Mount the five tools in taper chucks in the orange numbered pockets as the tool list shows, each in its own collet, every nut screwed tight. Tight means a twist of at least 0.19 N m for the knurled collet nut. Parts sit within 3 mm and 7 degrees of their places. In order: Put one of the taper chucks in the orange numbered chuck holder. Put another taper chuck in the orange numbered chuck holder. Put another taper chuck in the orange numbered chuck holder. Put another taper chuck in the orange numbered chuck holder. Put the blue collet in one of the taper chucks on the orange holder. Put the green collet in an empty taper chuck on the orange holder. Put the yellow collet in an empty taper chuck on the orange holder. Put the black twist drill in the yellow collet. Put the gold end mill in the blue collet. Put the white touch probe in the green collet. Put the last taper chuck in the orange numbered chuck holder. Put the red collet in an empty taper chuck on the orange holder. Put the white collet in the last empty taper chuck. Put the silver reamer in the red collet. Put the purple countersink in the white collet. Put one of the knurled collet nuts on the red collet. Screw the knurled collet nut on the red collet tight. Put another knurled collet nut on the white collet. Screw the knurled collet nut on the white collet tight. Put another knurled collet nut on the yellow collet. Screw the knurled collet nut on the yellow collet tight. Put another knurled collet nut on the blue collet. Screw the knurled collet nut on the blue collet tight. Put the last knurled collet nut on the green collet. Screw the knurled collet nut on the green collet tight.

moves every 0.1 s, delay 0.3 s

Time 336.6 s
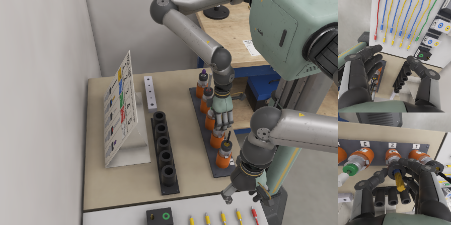C548 R552737450503599488519487403035t500477644i523517645m500530647r477518645e497645505 L552703353500600500406500465056t500538645i523464646m500464647r477464646e620616333

Rt500499500i500501500r500501500
Rt500499500i500501500m500500499r500501500
Rt500497500i500504500m500502500r500503500
Rt500491500i500512500m500506499r500510500
Rt500490501i500516501m500508500r500515501
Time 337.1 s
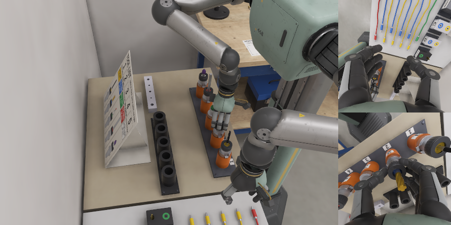C548 R552737450496599487472487405039t500476644i523518645m500532647r477520645e499641498 L552703353500600500406500465056t500538645i523464646m500464647r477464646e620616333

Ri500517501m500505500r500511501
Ri500508501m500501500r500506501
R501498498502492499500i500501501m500498500
R500497495505479499500m500497500e501490494
R499498496505465500500m500496500e501489494
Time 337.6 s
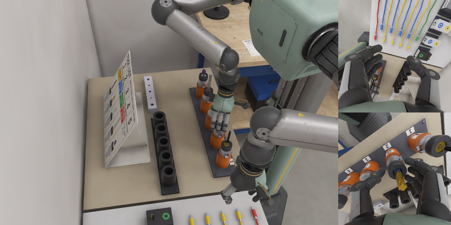C548 R552737450496599487472487405054t500467645i523533646m500539647r477532646e499641499 L552703354500600500406500465056t500538645i523464646m500464647r477464646e620616333

R500499498502452500500e500488498
R501499501499446500500m500497500
R501499502499444500500
R501499502499445500500
R501499501499444500500m500499500e502486494
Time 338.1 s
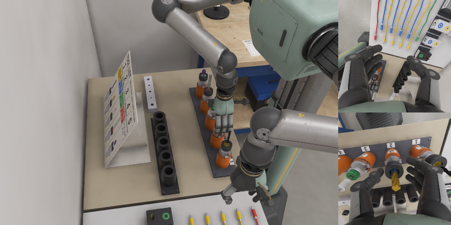C548 R552737448502600493521493402053t500466645i523534647m500536647r477534646e499637497 L552704353500600500406500465056t500538645i523464646m500464647r477464646e620616333

R501500501499443500500
R501500501499443500500
R501499501499445500500
R500499502499445500500e508485486
R500499502499443500500
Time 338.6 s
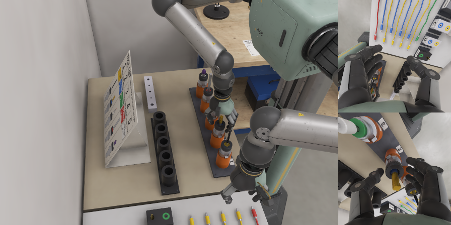C548 R552737449507600498596493472051t500466645i523534647m500534647r477534646e500630494 L552703354500600500406500465056t500538645i523464646m500464647r477464646e620616333

R501500502499444500500e512483482
R501500501499444500500
R501499502499444501500
R501499502499444501500
R500500502499445500500e508496490
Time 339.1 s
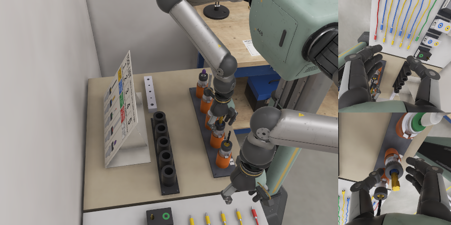C548 R552737449506600505572493569051t500466645i523534647m500534647r477534646e505622487 L552703354500600500406500465056t500538645i523464646m500464647r477464646e620616333

R500499501499444500500e503502495
R501499501499444500500e501505497
R501499501499444500500e502504497
R501500501499444500500e499504500
R501500502499444500500
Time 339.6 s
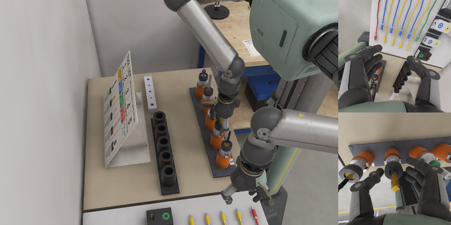C548 R552736449498600507474493596051t500466645i523534647m500534647r477534646e510617480 L552703353500600500406500465056t500538645i523464646m500464647r477464646e620616333

R501499502499445500500e499502502
R500499501499444500500e496503505
R500500501499445500500t500501500
R501500502499452500500t500504500i500496500m500496500r500496500
R503499502499465500500t500508500i500493500m500492500r500493500
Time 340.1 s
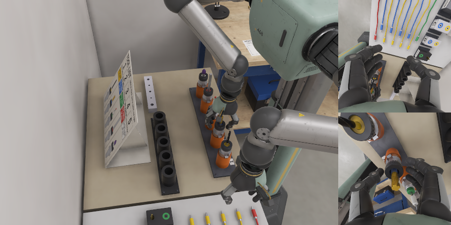C548 R552736449493600501403493523051t500466645i523534647m500534647r477534646e510618480 L552703353500600500406500465056t500538645i523464646m500464647r477464646e620616333

R503499502500479500500t500510500i500490500m500489500r500490500
Rt500512500i500488500m500488500r500489500
Rt500501500i500499500m500499500r500499500
Rt500508497i500499499m500494498r500499499
Rt500516494i500496498m500489496r500497498
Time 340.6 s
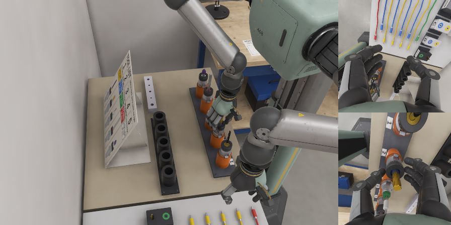C548 R552737449494600496414493450040t500471645i523528647m500529647r477528646e510616480 L552703354500600500406500465056t500538645i523464646m500464647r477464646e620616333

R501500502500508500500t500522491i500492497m500486495r500492497
R501500501500520500500t500520492
R501500500500535500500t500520492i500493498m500481495r500493498
R500500500500547500500t500517494i500495499r500495499
R499499500501553500500t500519493i500494499m500479495r500495499
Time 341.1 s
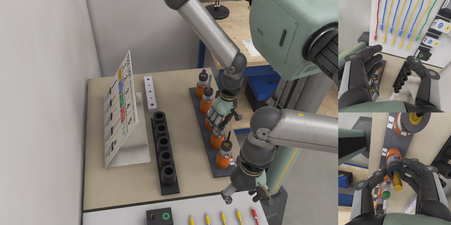C548 R552737449494600497412493453036t500476644i523520645m500530647r477521645e510616480 L552703354500600500406500465056t500538645i523464646m500464647r477464646e620616333

R499499500501555500500i500495499
R499500500501555501500
R499500500501556501500
R499499501501555500500
R498499501501555500500e493510509
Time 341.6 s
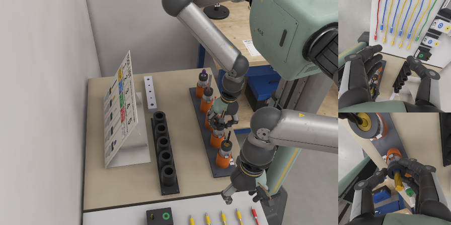C548 R552737448494600502407493536035t500477644i523518645m500530647r477518644e508623481 L552703353500600500406500465056t500538645i523464646m500464647r477464646e620616333

R498500502501555500500
R499500502501555500500
R499499503501555500500
R499499503501555500500
R499499503501556501500e495504510
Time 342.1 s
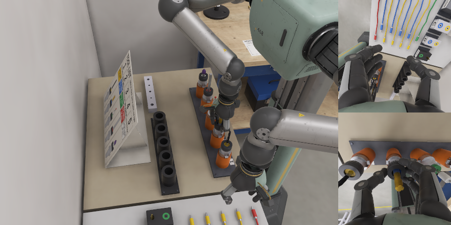C548 R552737448499600507485493599035t500477644i523518645m500530647r477518644e505630485 L552703353500600500406500465056t500538645i523464646m500464647r477464646e620615333

R500499503501555500500e496497508
R500499504500555500500
R501499504500556500500
R501499504501555500500
R501499503501554500500e496510511
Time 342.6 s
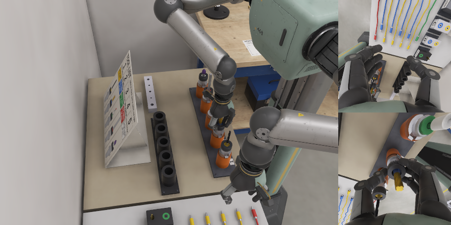C548 R551737448506600505578493562035t500477644i523518645m500530647r477518644e501634492 L552703354500600500406500465056t500538645i523464646m500464647r477464646e620615333

R502499503500554500500e497500507
R502499503500555500500e498495504
R503499502500556499500
R503499502501556499500e500503501
R503499501501555500500e502496493
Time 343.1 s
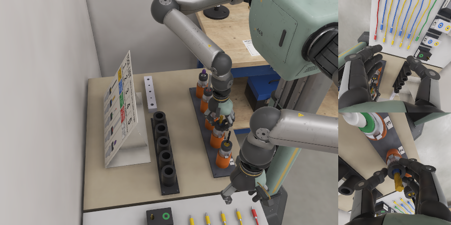C548 R551737449506600498593493463035t500477644i523518645m500530647r477518644e499639499 L552703354500600500406500465056t500538645i523464646m500464647r477464646e620616333

R503499501501554500500t500518494m500481495
R502499501500548500500t500509498i500498499m500490498r500499500e502503496
R502499500500536500500t500500499i500501500m500500501r500501500e502492492
R501499500500520500500t500500499m500501500e503488491
R501499501500508500500t500500499i500501500m500501500r500501500
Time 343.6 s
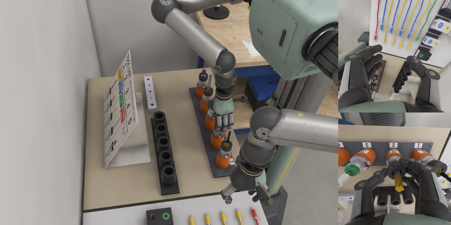C548 R552737450501600493514493401035t500477644i523518645m500530647r477518644e499640498 L552703354500600500406500465056t500538645i523464646m500464647r477464646e620616333

Rt500500499i500501500m500501500r500501500
Rt500499500i500502500m500502500r500502500
Rt500495500i500507500m500505499r500507500
Rt500490501i500512501m500507499r500512501
R500499500500491500500i500511501m500505499r500512502
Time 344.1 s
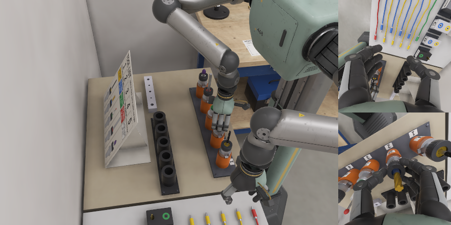C548 R552737449499600493479493403040t500474644i523520645m500531647r477519644e500637495 L552703353500600500406500465056t500538645i523464646m500464647r477464646e620616333

R500499498499478500500t500494501i500508501m500501500
R500499499499464500500m500498500e499491502
R500499501499452500500m500497500
R500499501499446500500m500497500r500501500
R501499501499445500500i500501500r500501500e501488497
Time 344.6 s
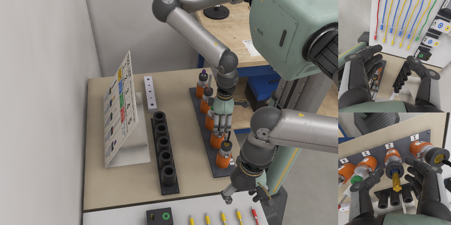C548 R552737449501600493502493400054t500465645i523532646m500537647r477532646e500636496 L552703354500600500406500465056t500538645i523464646m500464647r477464646e620616333

R501499501499445500500
R501499501499444500500
R501499501499445500500e506485489
R500500502499445500500
R500500502499445500500
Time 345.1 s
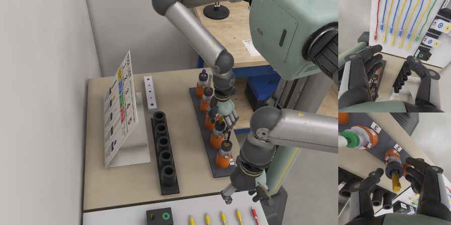C548 R552737449507600497591492459051t500465645i523533646m500534647r477533646e500629494 L552703354500600500406500465056t500538645i523464646m500464647r477464646e620616333

R501499501499446500500e510484484
R501499501499445500500
R501499501499444501500
R501500502499445501500
R501500502499446500500
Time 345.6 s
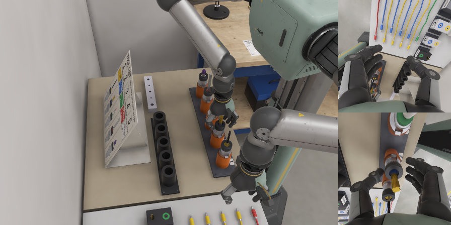C548 R552737449507600504587492549051t500465645i523533646m500534647r477533646e504622488 L552703354500600500406500465056t500538645i523464646m500464647r477464646e620616333

R500499502499445500500e506497492
R500499502499445500500e500508498
R500499501499445500500e499509499
R500500501499444500500e500506498
R501499501499444500500e501504498
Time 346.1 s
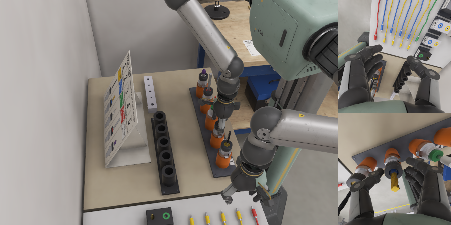C548 R552737449500600507501493600051t500465645i523533646m500534647r477533646e510616480 L552703353500600500406500465056t500538645i523464646m500464647r477464646e620616333

R502499501499445500500e501504499
R501500501499445500500
R501500502499445500500e497502503
R500499502499445500500e496503505
R500500502499446500500t500501500m500499500
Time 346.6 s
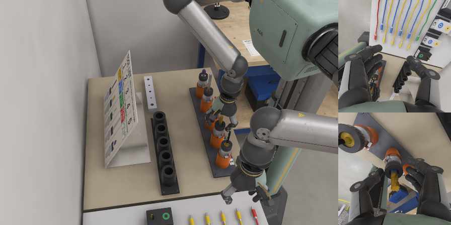C548 R552737449494600503409493541051t500465645i523533646m500534647r477533646e510618479 L552703354500600500406500465056t500538645i523464646m500464647r477464646e620616333

R501500502499454500500t500504500i500496500m500496500r500496500
R503499501499466500500t500508500i500493500m500492500r500493500
R503499502500481500500t500511500i500490500m500490500r500490500
R502499502500493500500t500512500i500489500m500488500r500488500
Rt500503499i500500501m500499499r500500501
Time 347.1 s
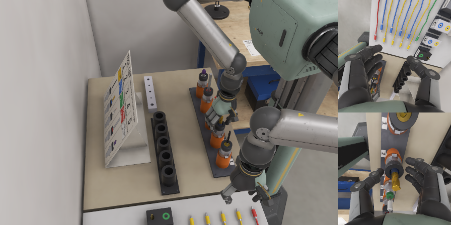C548 R552737449494600497409493459048t500466645i523532646m500532647r477532646e509617481 L552703354500600500406500465056t500538645i523464646m500464647r477464646e620616333

Rt500506497i500500499m500495498r500500499
Rt500514494i500498498m500490496r500498498
Rt500520492i500492497m500486496r500492497
R501499501500504500500
R501499501500515500500t500519494i500493499m500482496r500493499
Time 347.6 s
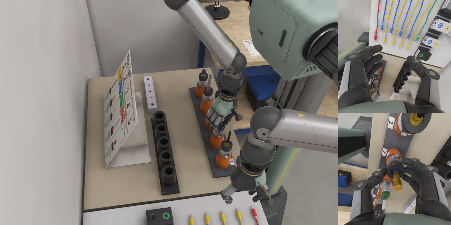C548 R552737449494600496414493449038t500474645i523524646m500529647r477524646e509616481 L552703354500600500406500465056t500538645i523464646m500464647r477464646e620616333

R501500501500529500500i500493499m500480495r500495499
R500500500501543500500t500519494
R500500500501552500500t500519493
R500500500501554501500
R499500500501555501500
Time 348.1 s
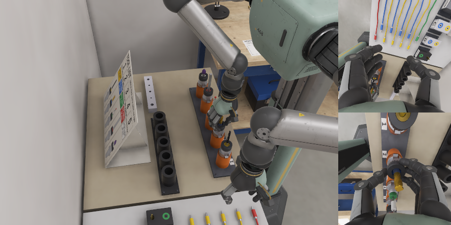C548 R553737449493600499401493488036t500476644i523519645m500530647r477517644e509619480 L552703354500600500406500465056t500538645i523464646m500464647r477464646e620616333

R498500500501555500500
R498500501500556500500
R498500501500555500500e495512508
R498500502501555500500
R498500502501555500500
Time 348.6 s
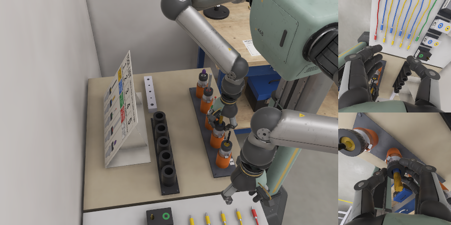C548 R552737448495600505432493573036t500476644i523519645m500529647r477517644e507626481 L552703353500600500406500465056t500538645i523464646m500464647r477464646e620616333

R498500502501555500500
R498500503501555500500
R498500503501555500500e494506512
R499500504501555500500e496497508
R500500504501555500500e495503511
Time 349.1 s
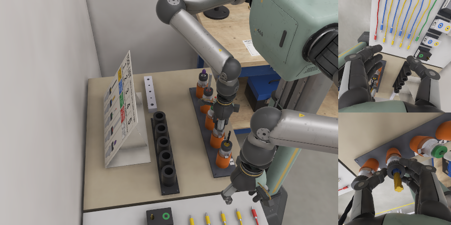C548 R552737448502600507529493595036t500476644i523519645m500529647r477517644e503633488 L552703353500600500406500465056t500538645i523464646m500464647r477464646e620616333

R500499504501555500500e493511516
R500499504501555500500e493514517
R501500504501555500500e495513514
R502499504500555500500e496509512
R502499503500554500500e498498505
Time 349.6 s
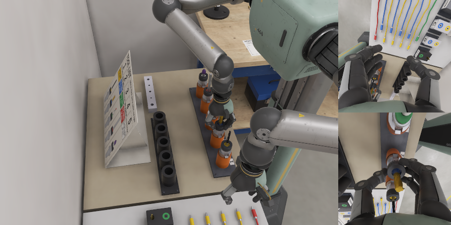C548 R551737448507600502597493522036t500477644i523519645m500530647r477517644e500637495 L552704353500600500406500465056t500538645i523464646m500464647r477464646e620616333

R503499503500555499500
R503499502500555499500e499504504
R503499502501555499500e501495496
R503499501501555500500e502495492
R503499501500551500500t500512496i500496498m500486497r500498499e503499493
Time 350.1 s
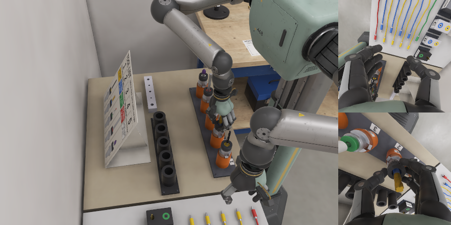C548 R551737449505600495567493426036t500477644i523519645m500530647r477517644e498640500 L552703354500600500406500465056t500538645i523464646m500464647r477464646e620616333

R503499500500541500500t500503500i500499500m500497500r500499500e503493491
R502499500500527500500t500499500i500501500m500501500r500501500e502491492
R501500501500513500500
Rt500500499i500501500m500501500r500502500
Rt500500499i500502500m500501500
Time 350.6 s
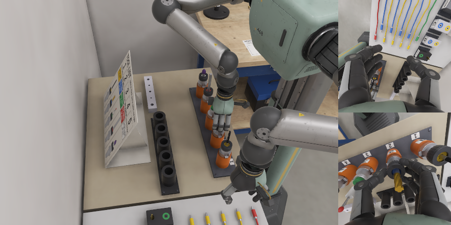C548 R552737449499600493485493401037t500475644i523519645m500530647r477517645e500638496 L552703354500600500406500465056t500538645i523464646m500464647r477464646e620616333

Rt500497500i500504500m500504500r500504500
R501499501t500492500i500512500m500507499r500511501
R501499501t500489501i500511501r500513502
R501499501t500492501m500503500
Rt500496501i500504501m500499500r500506501
Rr500503500
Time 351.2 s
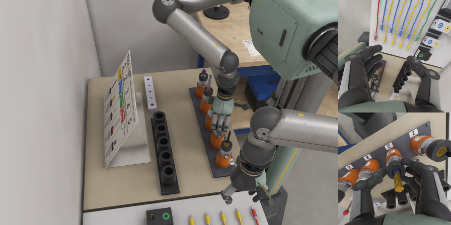C548 R552737449499600493479493403045t500472644i523524646m500534647r477522645e500637495 L552703354500600500406500465056t500538645i523464646m500464647r477464646e620616333

Rm500497500
Ri500501500m500497500
Rr500501500
R501499500499491500500
R501498498499478500500
R500498499500464500500e500491500
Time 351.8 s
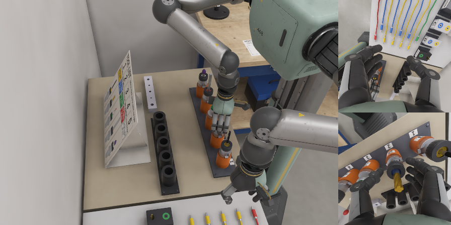C548 R552737449499600493479493403053t500465645i523533647m500535647r477533646e500637495 L552703354500600500406500465056t500538645i523464646m500464647r477464646e620616333

R500499500500452500500
R500499501499447500500
R501499502499445500500e500487499
R501500502499444500500
R501500501499444500500
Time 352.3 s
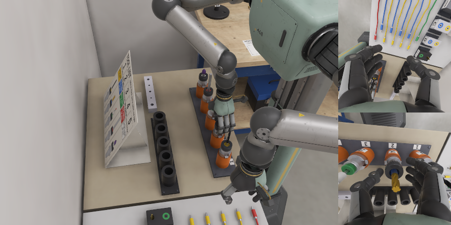C548 R552737448503600494539493408052t500465645i523533647m500534647r477533646e500634495 L552703354500600500406500465056t500538645i523464646m500464647r477464646e620616333

R501499501499445500500e505485490
R501499501499446500500
R500500502499445500500
R501500502500444500500
R500499501499445500500e512483483
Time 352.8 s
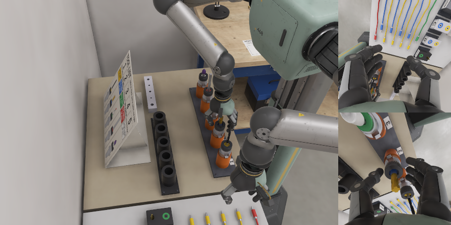C548 R552737448507600499599493488052t500465645i523533647m500534647r477533646e501627492 L552703353500600500406500465056t500538645i523464646m500464647r477464646e620616333

R501499501499445500500
R501499502499445500500
R501499502499445500500
R500500502499445500500e508497490
R500500501499445500500e499509498
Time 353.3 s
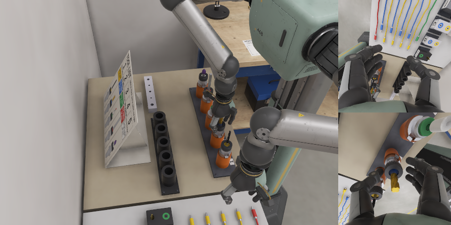C548 R552737449504600506559493580052t500465645i523533647m500534647r477533646e507619484 L552703354500600500406500465056t500538645i523464646m500464647r477464646e620616333

R500499501499445500500e501509497
R500499502499445500500e502506497
R501499501499445500500e500505499
R501499501499445500500e498505501
R501500501499445500500
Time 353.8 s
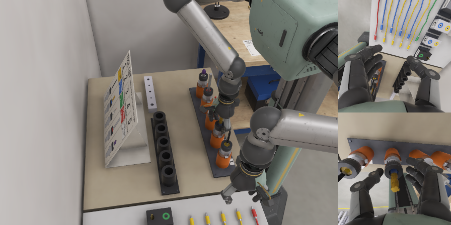C548 R552737449497600507461493592052t500465645i523533647m500534647r477533646e510618480 L552703354500600500406500465056t500538645i523464646m500464647r477464646e620616333

R501500502499444500500e500500501
R501499502499445500500e496502505
R501499501499446500500t500501500i500499500m500499500
R501500502499454500500t500505500i500496500m500496500r500496500
R503500502499467500500t500508500i500492500m500492500r500493500
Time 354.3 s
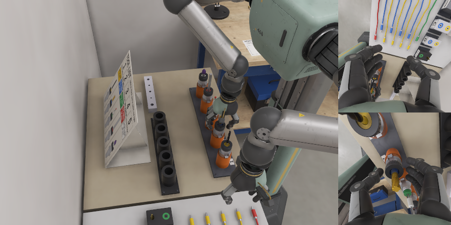C548 R552737449493600501401493511052t500465645i523533647m500534647r477533646e510619480 L552704353500600500406500465056t500538645i523464646m500464647r477464646e620616333

R502499502500481500500t500511500i500490500m500489500r500490500
Rt500512500i500488500m500488500r500488500
R501500502500499500500t500501499i500500499m500499499r500501500
Rt500506497i500500499m500496498r500500499
Rt500514494i500497498m500491497r500498498
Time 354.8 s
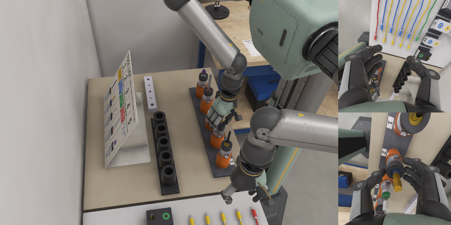C548 R552737449494600496414493450038t500472645i523526647m500528647r477526646e509617480 L552703354500600500406500465056t500538645i523464646m500464647r477464646e620616333

R502500501500509500500t500520492i500492497m500487496r500492497
R502500501500521500500i500492498m500486496
R501499500500535500500t500518494i500493499m500482496r500493499
R500499500500547500500t500518494i500494499m500480495
R500499500501552500500i500494499
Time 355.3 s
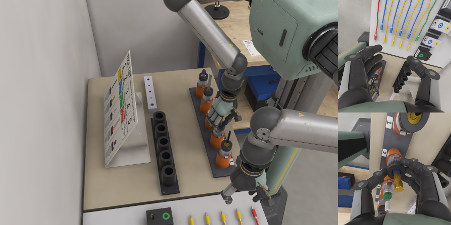C548 R553737449493600497410493458035t500477643i523519644m500530647r477520644e509617480 L552703354500600500406500465056t500538645i523464646m500464647r477464646e620616333

R500499500501553500500t500519493m500479495r500496499
R499500500501554500500m500480495r500497499
R499500500500554500500
R499499501500554500500
R498499502501554500500e495511508 Le500500500
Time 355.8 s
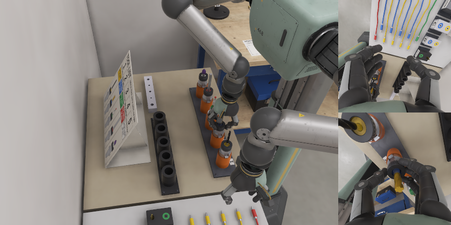C548 R553737448494600503411493545035t500477644i523518645m500529647r477517644e508624480 L552703353500600500406500465056t500538645i523464646m500464647r477464646e620616333

R498500501501554500500
R499500501501554500500
R499499502501554500500
R499499503501554500500e494508511
R500499503501554500500e495498509
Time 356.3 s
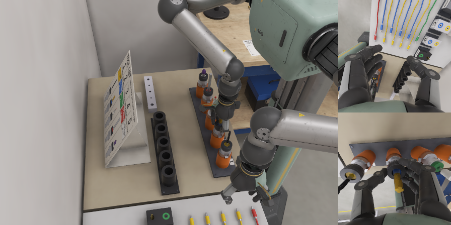C548 R552737448500600507493493599035t500477644i523518645m500529647r477517644e505631485 L552703353500600500406500465056t500538645i523464646m500464647r477464646e620616333

R500499503501553500500
R500499504501553500500
R501499504500553500500e494510515
R501499504500554500500
R502499503501554500500
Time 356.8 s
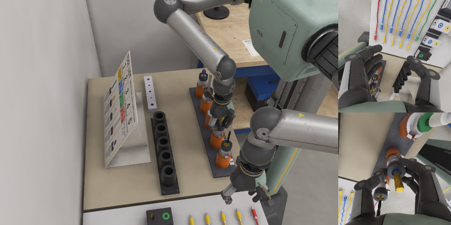C548 R551738448506600505581492558035t500477644i523518645m500529647r477517644e502635492 L552703353500600500406500465056t500538645i523464646m500464647r477464646e620616333

R502499503501544500500
R503499502500532500500e498496503
R503499502500522499500e499488499
R503499501500515499500
R503499501500512500500
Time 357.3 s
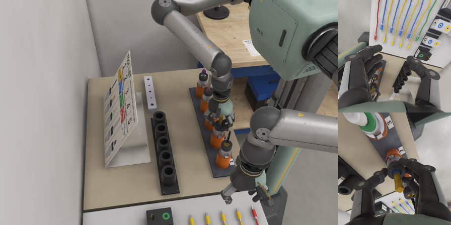C548 R551738449507600498595493470035t500477644i523518645m500529647r477517644e499641499 L552703354500600500406500465056t500538645i523464646m500464647r477464646e620615333

R503499501500512500500
R503499501500510500500t500518494i500495498r500496499
R502499501499507500500
R502499501499505499500
R502499501500504499500
